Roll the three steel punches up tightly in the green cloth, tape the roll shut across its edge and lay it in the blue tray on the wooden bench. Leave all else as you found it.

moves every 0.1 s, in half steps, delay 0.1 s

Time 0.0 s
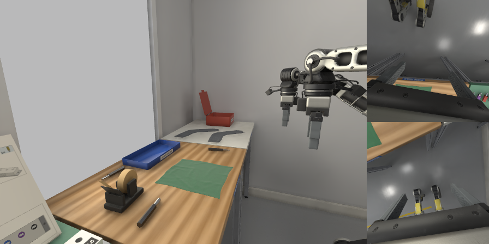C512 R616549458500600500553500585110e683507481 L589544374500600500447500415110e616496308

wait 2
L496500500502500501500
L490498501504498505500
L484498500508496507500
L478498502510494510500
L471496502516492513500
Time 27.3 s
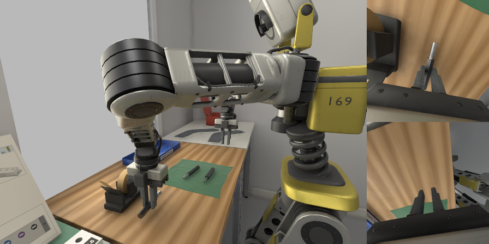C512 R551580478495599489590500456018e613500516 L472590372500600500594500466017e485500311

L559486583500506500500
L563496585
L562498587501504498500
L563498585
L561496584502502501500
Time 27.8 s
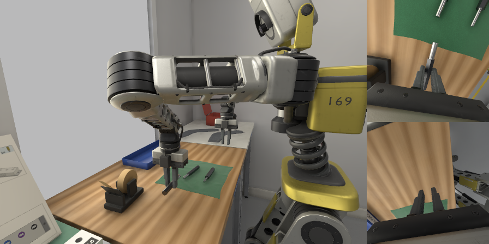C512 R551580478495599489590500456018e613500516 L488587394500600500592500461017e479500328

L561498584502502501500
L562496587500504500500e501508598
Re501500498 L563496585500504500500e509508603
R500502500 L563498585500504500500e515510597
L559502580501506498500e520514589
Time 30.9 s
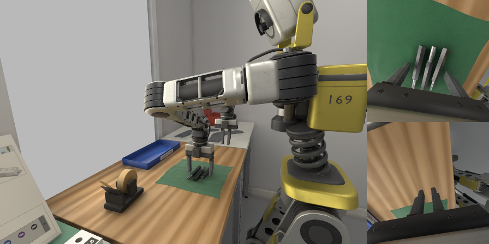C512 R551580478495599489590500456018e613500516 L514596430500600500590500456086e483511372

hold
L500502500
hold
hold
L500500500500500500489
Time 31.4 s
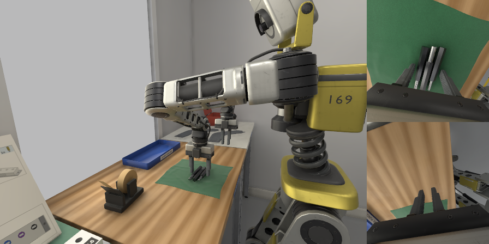C512 R551580478495599489590500456018e613500516 L514596430500600500590500456063e483511372

hold
L500498500500500500513
hold
L500492500500500500495
L500470500
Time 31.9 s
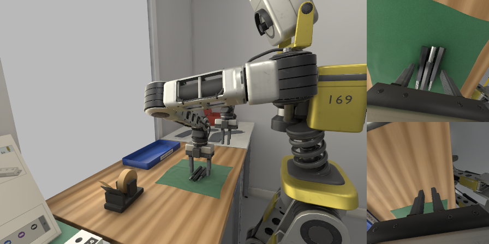C512 R551580478495599489590500456018e613500516 L514596430500600500590500456065e483511372

R499502493500500500506 L501452494501500498479
R494510458 L512464457504500497500
R486520417500500500508 L520486418508500498489
R482526396 L525500397509500496500
R483526395 L528502395510500494500e482490408
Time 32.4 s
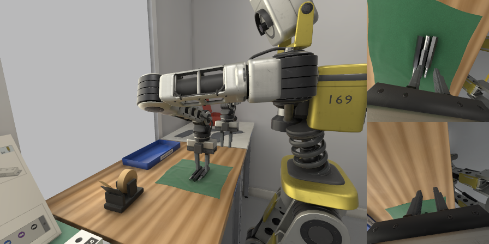C512 R549582469495599489590500456028e604501517 L516588421501600503590501456028e480506363

R484526396e376530480 L530502396508500493500e491496404
R485524403e385532469 L528500404507500495500e495502406
R491514438 L518500439
L507502479501500498500
hold
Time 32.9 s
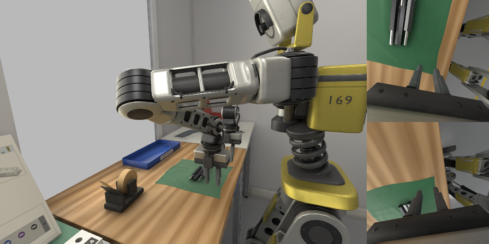C512 R545588444495599489590500456028e576508512 L522588397505599511590500457028e477506340

hold
R500500500
hold
hold
R497524501 L503524499
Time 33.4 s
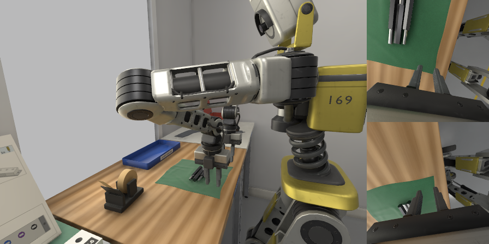C512 R546588444495599489590500456028e576508512 L523589397505599511590500456028e477506339

R496546503502500501500 L504546497501500503500
R497548501 L504546497
R497532501500500500491 L500532500500500500491
R496516503 L496516503
R493506505500500500489 L491506504500500500491
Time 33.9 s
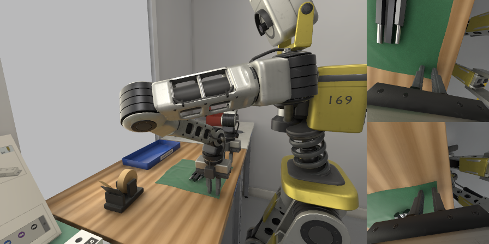C512 R545597444495599489590500456019e575514511 L523597396505599511590500456019e478512341

R490504506 L488506505
R487504507500500500495 L485506506500500500495
R487504507 L485506506502500501495
R489504508 L486506504
R493504505 L489506503
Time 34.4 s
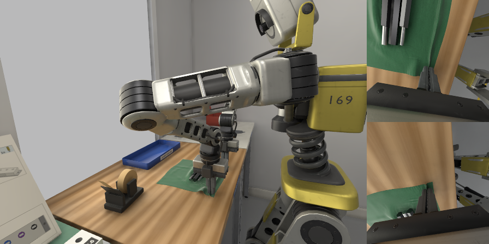C512 R543597445495599489590500456002e574513511 L521597398505599512590500456002e478512340

hold
hold
hold
hold
R486484508499500497500 L485486506496500498500
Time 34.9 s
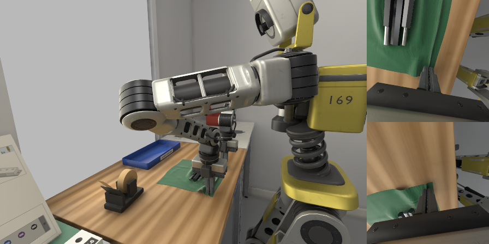C512 R542597446495599489590500456002e574513511 L520597398505599512590501456002e478511340

R474464513497500494500 L475468509495500493500
R469452515494500490500 L472456514496500491500e496454495
R469454515495500488500 L472456514496500491500
R463462518495500488500 L468460517496500491500
R456472522495500488500 L461466517494500490500
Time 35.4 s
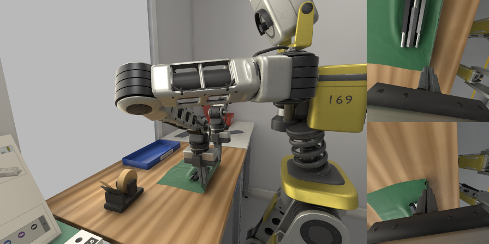C512 R535587449502599485590491457002e574506511 L514588401512599508590493456002e477503339

R452484524495500488500 L457474520494500490500
R452498524494500490500 L456486522496500491500
R454514521494500490500e473502487 L456500522496500491500
R460528519496500491500e467512482 L456510522496500491500
R465536517498500492500 L460522519495500493500
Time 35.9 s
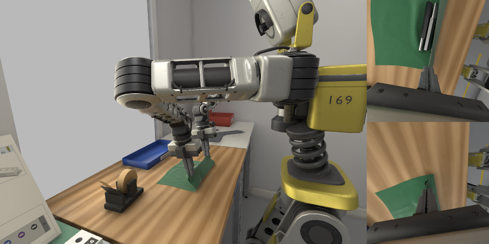C512 R523586455512597480588480457002e568505509 L502584407521598503589483457002e477501340

R472538514498500492500 L465532517497500494500
R484526509498500495500 L470538513497500494500
R494510503500500500516 L474538511497500496516
R498502504507500513500 L482524508504500509500
R498500504512500525534 L491508504511500522523
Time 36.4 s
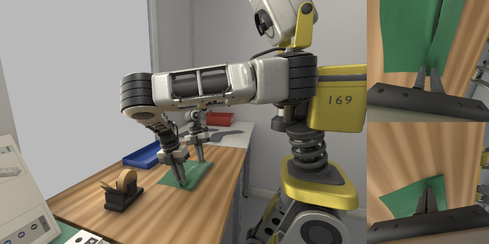C512 R518593458516596479587476458002e563509505 L494593410525597501588477457018e477507345

R496498503515500531500 L495500502513500530500
R492500502513500530500 L494500503514500528500e498476495
R484506507508500518500 L486506508511500517500
R475510512 L474508513
R467508514 L466508516
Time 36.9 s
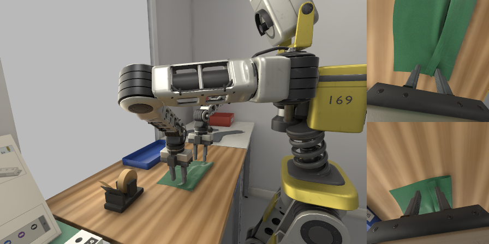C512 R516593459495599489590500456036e567507508 L492593412506599511590500456036e477504344

R464498516500500500494 L465498517500500500494
R470478513 L472478514
R475464512 L472464514500500500492
R466472516 L447472526
R453490522 L425490536
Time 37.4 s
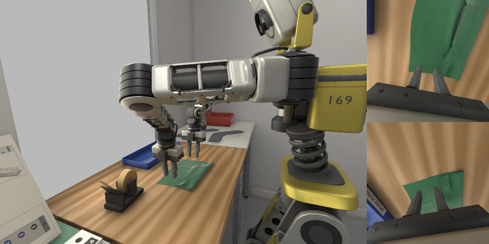C512 R507589463494599489590500456030e564506507 L482589416505599511590500456028e477503345

R447500526 L446500527
R450500525
R469500515500500500500
L501500498
R499500502
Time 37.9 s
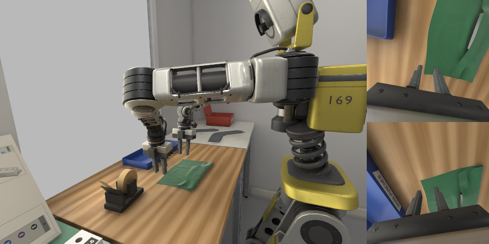C512 R496589468495599489590500456030e559507503 L473589421506599511590500456028e477504349

hold
hold
hold
L505512498
R501504498 L512524495
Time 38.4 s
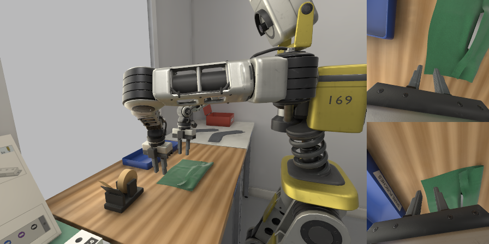C512 R496589468495599489590500456030e559507503 L473589421505599511590500456028e477504349

R505524498e497508496 L516530493
R509546496e494514494 L513528493
R506546497498500499500e495522493 L509530496498500499500
R504532497498500499489e494516494 L504528497498500499490
R504516497e501508498 L504514497
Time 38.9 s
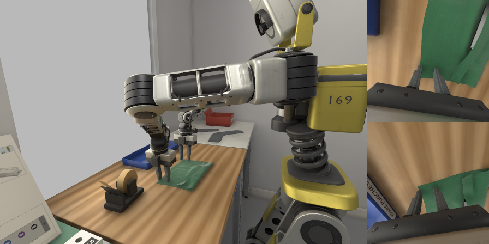C512 R497596468495599488590499456030e558510502 L476597419506599510590499456026e478508350

R509508496500500500488e504506502 L510508494500500500491
R512508495 L512508495
R514508496501500498495 L513508493499500497495
R515508494501500498495 L511508492
R514508496 L511508492
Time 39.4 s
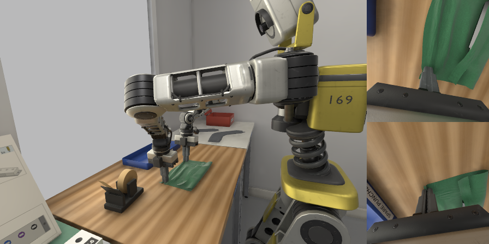C512 R499597466495599489590500456002e559510503 L478597419505599511590500456000e478508349

L508508493
R507508499
hold
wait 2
L502508496498500499528
hold
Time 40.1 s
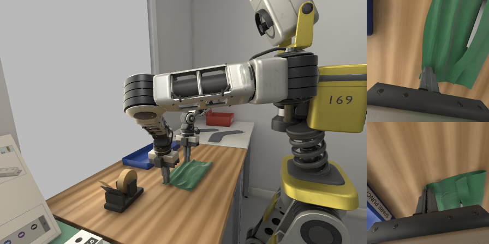C512 R500597466494599489590500456002e559510503 L479597418506599511590500456000e478508349

hold
L499508497
L493488501
L481454506500500500500
L478442511
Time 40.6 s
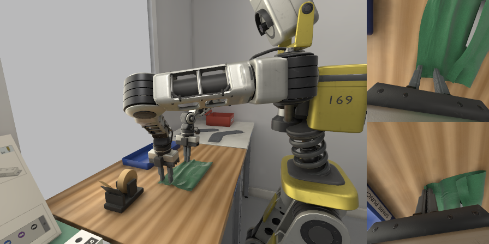C512 R500597466495599489590500456002e559510503 L479595418506599510590499456028e477507349

L490466506
hold
hold
L499500502
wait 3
L503526499500500500506
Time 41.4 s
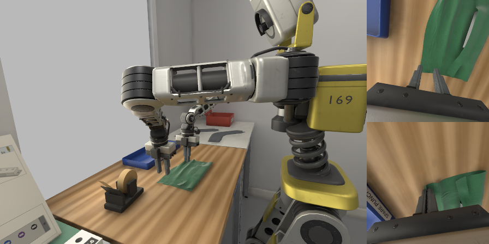C512 R500597466495599489590500456002e559510503 L476588419506599511590500456028e477504348

L503548499
L501548498
L501534498500500500495e501510510
L505518498e501502507
L510510494498500499490
